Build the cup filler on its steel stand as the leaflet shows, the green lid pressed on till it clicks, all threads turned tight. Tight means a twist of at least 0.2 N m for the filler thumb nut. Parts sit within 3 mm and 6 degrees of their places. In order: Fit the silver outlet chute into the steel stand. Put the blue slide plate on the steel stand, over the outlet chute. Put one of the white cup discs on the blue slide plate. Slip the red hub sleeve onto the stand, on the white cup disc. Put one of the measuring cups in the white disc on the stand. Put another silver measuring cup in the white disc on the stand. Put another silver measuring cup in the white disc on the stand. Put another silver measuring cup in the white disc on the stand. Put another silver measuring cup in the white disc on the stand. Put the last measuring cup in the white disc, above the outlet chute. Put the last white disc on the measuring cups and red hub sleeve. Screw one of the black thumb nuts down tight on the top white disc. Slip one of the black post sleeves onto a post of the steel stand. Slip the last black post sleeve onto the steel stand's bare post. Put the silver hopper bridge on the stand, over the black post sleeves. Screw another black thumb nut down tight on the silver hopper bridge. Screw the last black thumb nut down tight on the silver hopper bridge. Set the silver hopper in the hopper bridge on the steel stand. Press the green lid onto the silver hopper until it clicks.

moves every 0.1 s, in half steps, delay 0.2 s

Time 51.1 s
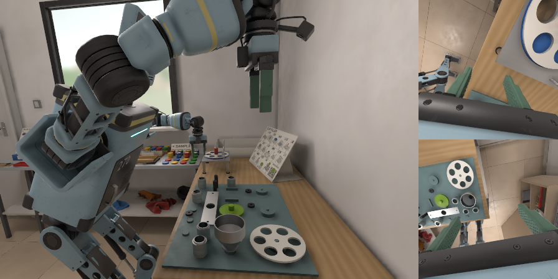C513 R521511357500600500496500400110e454491344 L474599568499600501599501511061e403538597

L510524395
L511522392e599476476
L509522394e604474466
L510524398e603480457
L509530415e589490456
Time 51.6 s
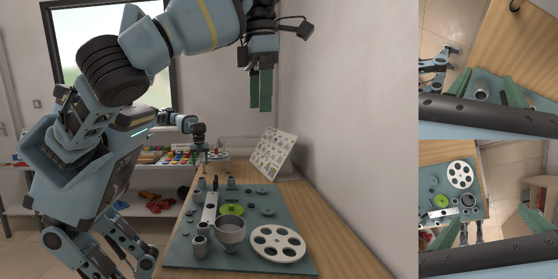C513 R521510357500600500496500400110e454491344 L477604542499600500599501511061e427532594

L508532435499500498500e569502460
L503522465
hold
hold
hold
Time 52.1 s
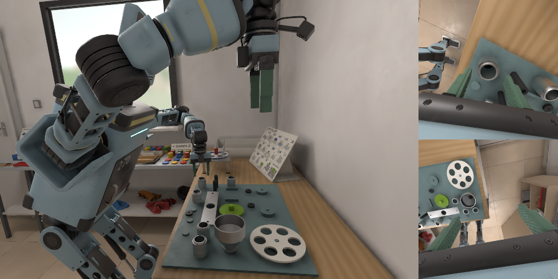C513 R522511357500600500496500400110e454491344 L479612519500600500599500511061e448530583

hold
hold
hold
L503498501
hold
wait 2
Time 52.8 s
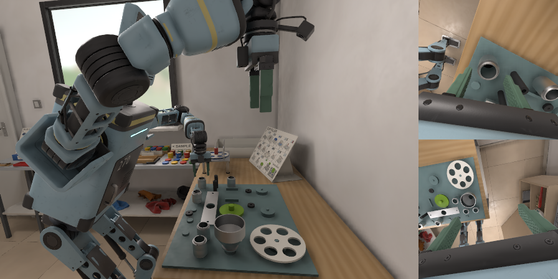C513 R521511357500600500496500400110e454491344 L480612519500600500599500511061e448530584

L498514501
L498528501
L498538501
L498540501
L500532500500498500500
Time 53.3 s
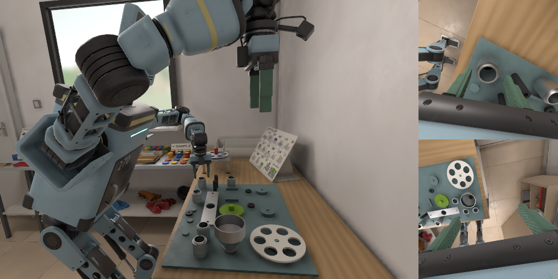C513 R521511357500600500496500400110e454491344 L480616519500600500599500511061e448531583

L501518502
L500508500500500500500
hold
hold
L500498500500500500474
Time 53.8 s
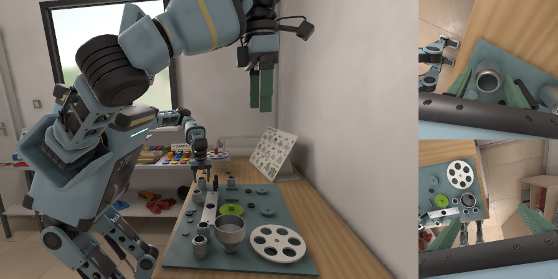C513 R521511357500600500496500400110e454491344 L479622519500600500599500512061e450534582

hold
hold
hold
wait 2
L500480500
L503458505
